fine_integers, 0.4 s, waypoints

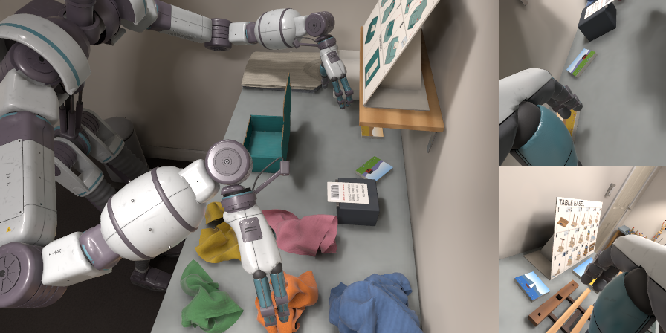R 700 -543 1053, 17 -18 -97, 34 -91 23, 94, tips 21 0 153, 30 115 155, 6 115 154. L 779 326 899, 13 5 -99, -54 84 -3, 119, tips 21 13 152, 30 -129 154, 6 -129 154. Base. Camera 774 -872 1728, -19 68 -71, 98 21 -7
69952,-54277,105281,28784,5380,2002,9446,2091,31,15317,2967,11520,15464,594,11514,15431,77939,32579,89878,-8538,28810,132,11900,2094,1252,15199,3030,-12886,15378,556,-12872,15426,0,0,0

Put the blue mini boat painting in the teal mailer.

76123,-60226,99996,29682,2524,3056,9416,2103,-30,15323,2967,11498,15467,602,11549,15427,84835,29211,86233,-4157,28363,172,11900,2105,1237,15200,3021,-12824,15346,564,-12847,15420,-57,22,0
